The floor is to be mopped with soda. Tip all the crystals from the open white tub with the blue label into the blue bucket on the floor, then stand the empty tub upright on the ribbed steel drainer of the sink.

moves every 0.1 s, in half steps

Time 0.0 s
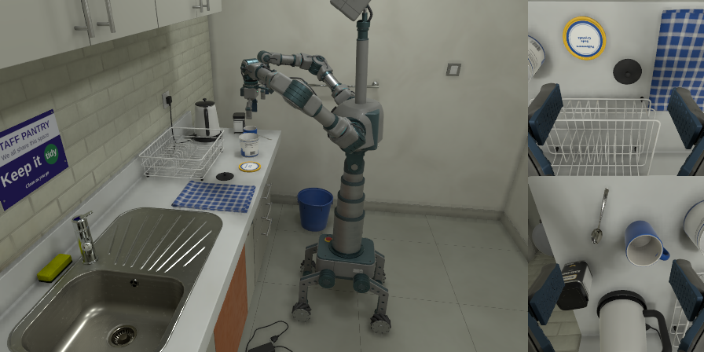C527 R497643787499600500478499402096e574603806 L482633673499600500479500402096e528593608

R504496497500500500460 L504498497
R497500483500502500460
R489504464500502500460
R478510439500504500460
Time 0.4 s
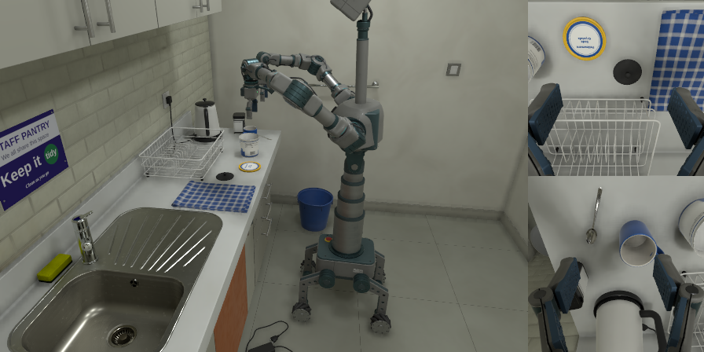C527 R495644782499600499477499403061e572603805 L482633673500600500479500402096e528593608

R471514417500508500474
R466516404502510501500e447492448
R466518400502512501500e446490441
R466518400500514500500e446496437 L502496496
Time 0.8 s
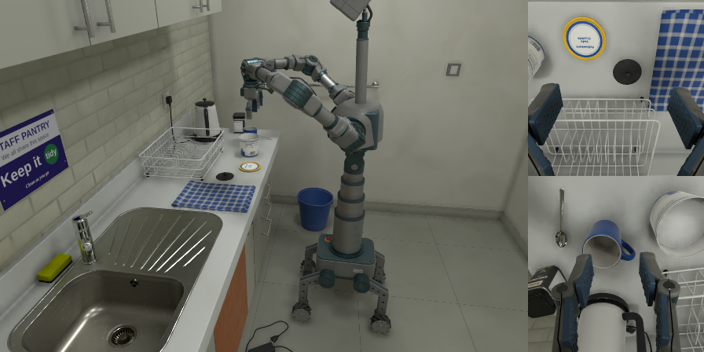C527 R487648762500600501469501405045e562601795 L482633672500600500479500402096e528593608

R465518401499514502500e445500434
R463520401499514502500e444506431
R464518403499514502500e446510428
R464522403499512502500e448516424
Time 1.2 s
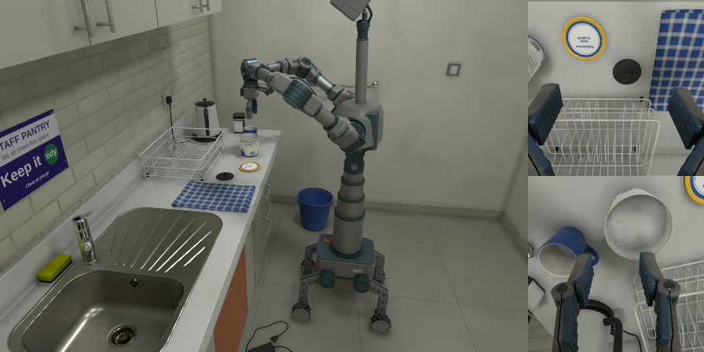C527 R479653741500600500459500409045e551601780 L482633672500600500479500402096e528593608

R463524405499512502500e446522419
R461532415499512502500e449530420
R459544427499510502500e452538424
R465548457499508502500
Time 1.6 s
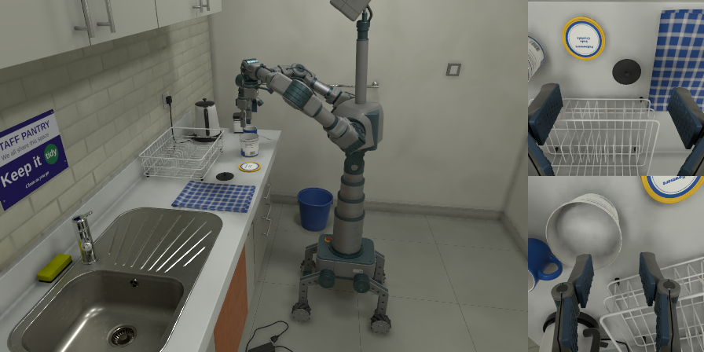C527 R470662723501600501452501412045e541607764 L481633672500600500479500402096e528593608

R475542488499506502500
R488528507
hold
hold
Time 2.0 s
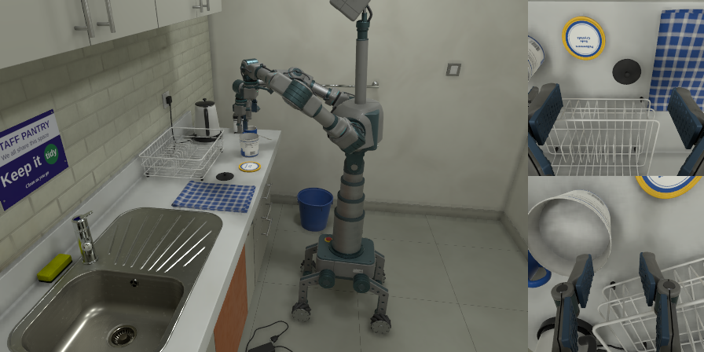C527 R467667723500600500451500413045e538611761 L481633672500600500479500402096e528593608

hold
R504498502
hold
hold
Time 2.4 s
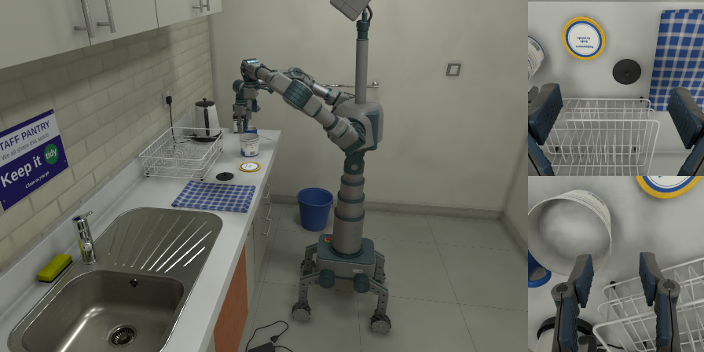C527 R467667723500600500451500413045e538611761 L481633672500600500479500402096e528593608

R505496504
R506494505
hold
hold
hold
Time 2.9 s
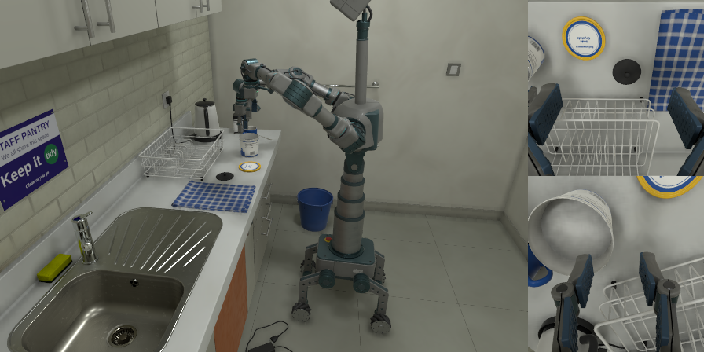C527 R467667724500600500451500413045e539611762 L481633672500600500479500402096e528593608

R503516504
R503536508
R503558512
R503570512
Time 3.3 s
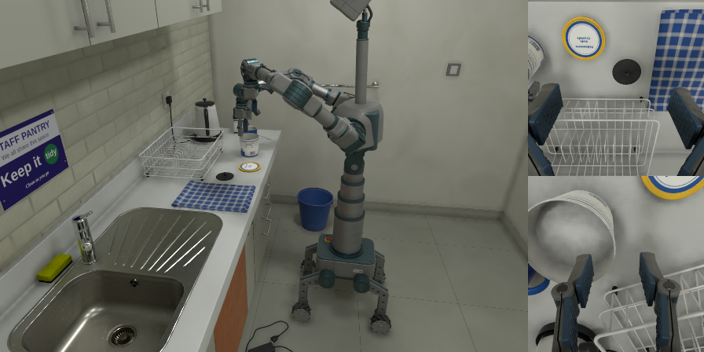C527 R467674725500600500451500413045e538614764 L481633672500600501479500402096e528593608

R503574508
R502570505e488534503
R504554502e490526498
R504534500e491520496 L504498502
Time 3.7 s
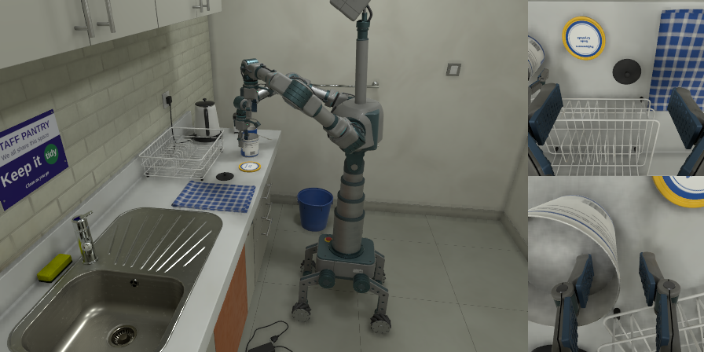C527 R467688726500600500451500413045e536620766 L481633672500600500479500402096e528593608

R504516502498500499500
hold
hold
R504496502499500502460
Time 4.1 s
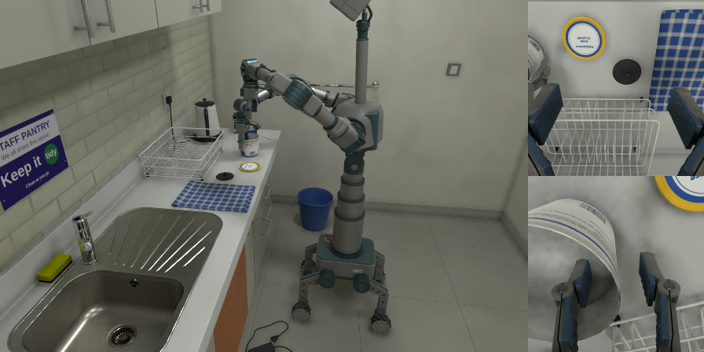C527 R467692726501600500451500413045e535621766 L481633672500600500479500402096e528593608

R504496502499500502460
R504496502500500500460
R504496502500500500469
hold
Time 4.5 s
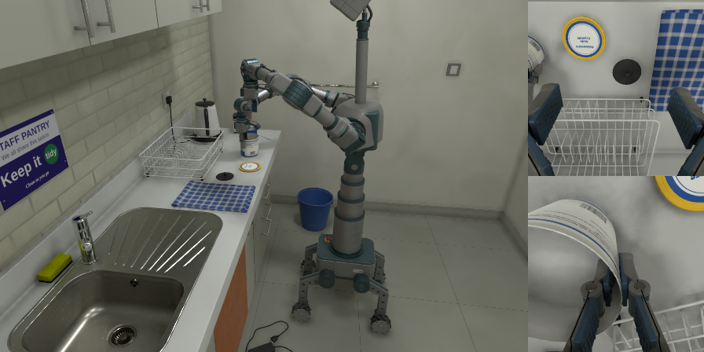C527 R467692726500600500450500413006e535620766 L481633672500600500479500402096e528593608

R503500499
R501498498
R502486501
R502468501
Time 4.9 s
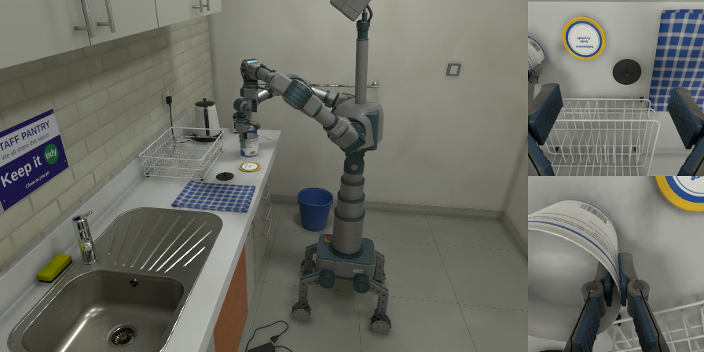C527 R467691726500600500451500413005e535620766 L481633672500600500479500402096e528593608

R503442504
R506420501
R514398498
R529394496503500499500e517454488
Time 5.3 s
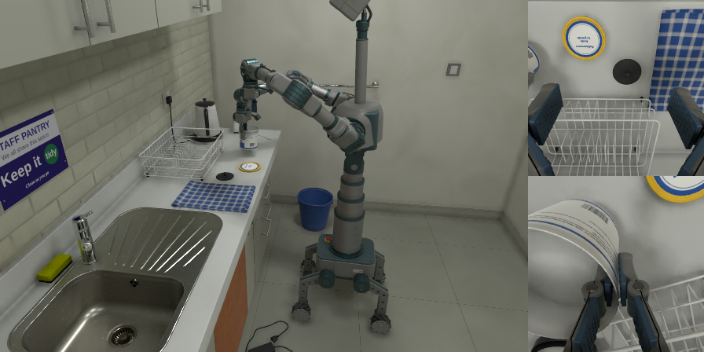C527 R468676726500600499451499413005e538614766 L481633672500600500479500402096e528593608

R553408492e529446505
R575428487e537446520
R585450485e537454524
R584468487e534466523
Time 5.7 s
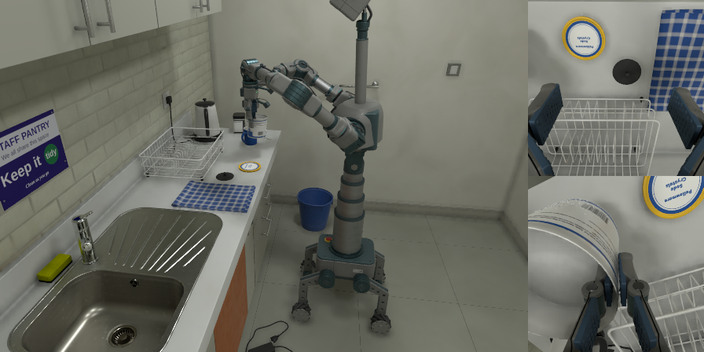C527 R479662723499600499451499413005e547601771 L481633672500600501479500402096e528593608

R567482490e524478516
R545486493
R524490496
hold
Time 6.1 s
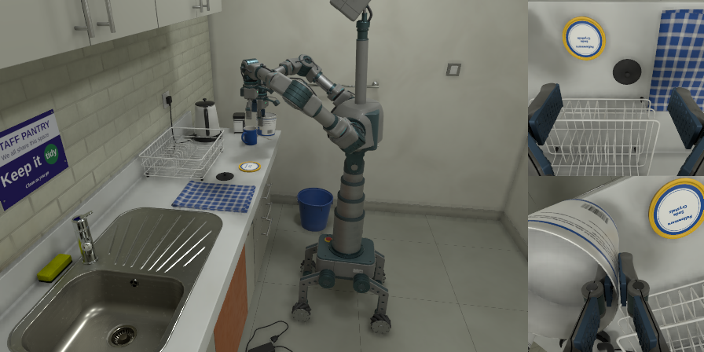C527 R491659721500600499451499413005e551597775 L481633672500600500479500402096e528593608

hold
hold
R504494502503500499500
hold
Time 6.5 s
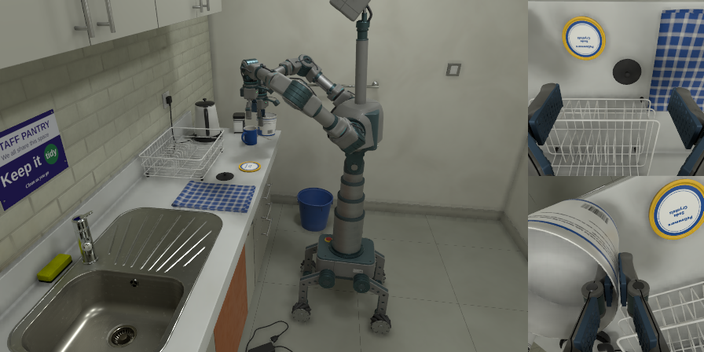C527 R491659721500600499451499413005e551597774 L481633672500600500479500402096e528593608

B498498499
B492492497
B485483495
B477475492
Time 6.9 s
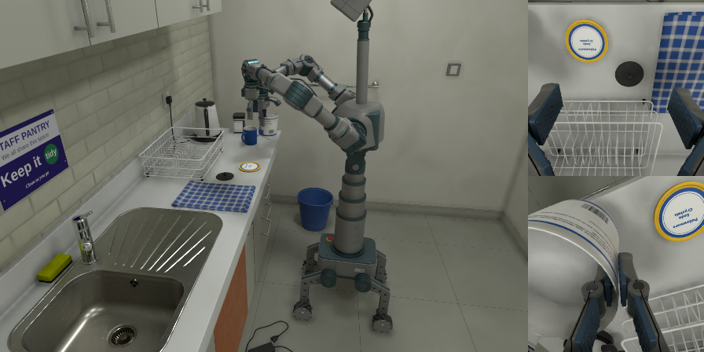C527 R495660723501600500450500413005e556597778 L484634674500600501478501402096e532593611

B470468490
B464462488
B460458486
R505494503 B456455485
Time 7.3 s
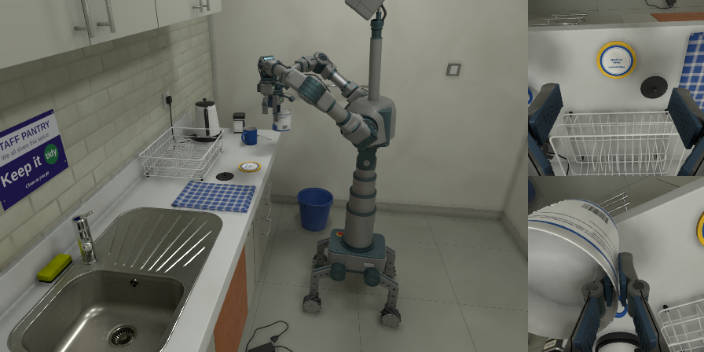C527 R512659738500600499447499415005e578597793 L500633690500600500475500403096e547592628

R504494497503500499500 B454453484
B453453484
B454454484
B457456485
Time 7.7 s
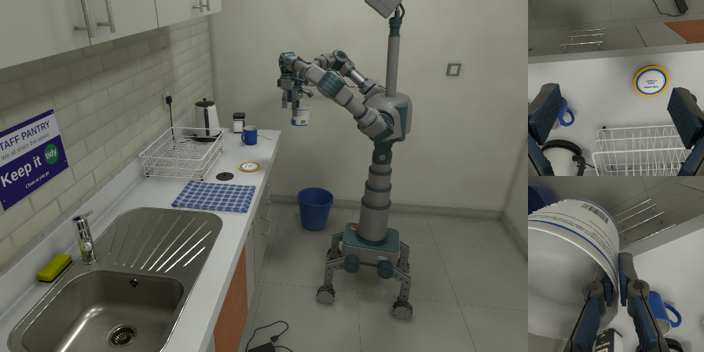C527 R542659761500600500443500418005e606597808 L528633713499600500470500405096e568593645

B461459487
B467465488
B472471490
B479478493
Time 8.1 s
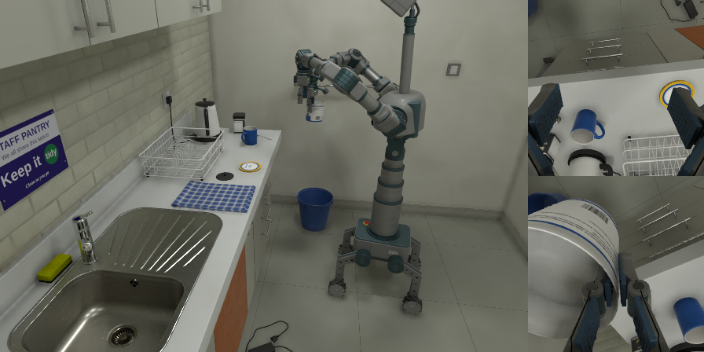C527 R561659774500600499440499420005e628597820 L545633728499600500467500406096e584593658

B487486495
hold
hold
hold
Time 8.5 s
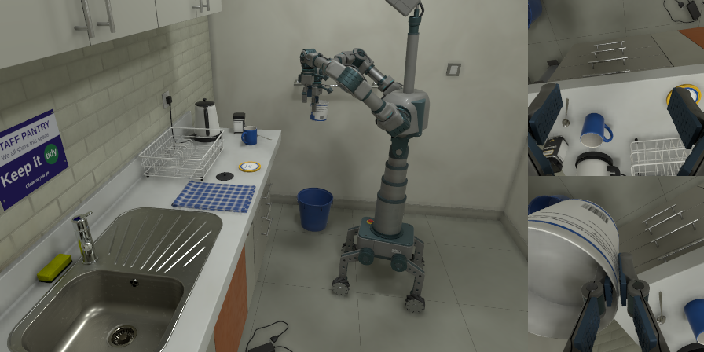C527 R567659778500600499439499421005e633597822 L551633732499600500466500406096e588593660

hold
hold
hold
hold
